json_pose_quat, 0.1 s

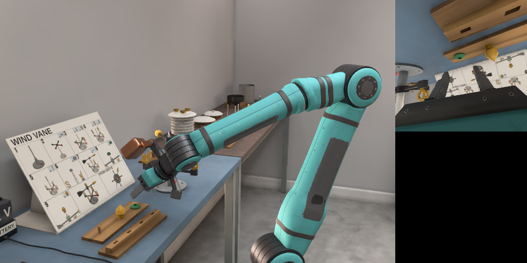R 444 183 874, 73 -8 -68, 11 99 0, 56. Camera -247 1070 1340, 47 -85 -24, -88 -48 -1
{"arm": {"position": [0.444, 0.183, 0.874], "rotation": [0.400, 0.050, 0.915, -0.023], "gripper": 0.056}}

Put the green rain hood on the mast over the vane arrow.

{"arm": {"position": [0.447, 0.183, 0.851], "rotation": [0.400, 0.050, 0.915, -0.022]}}
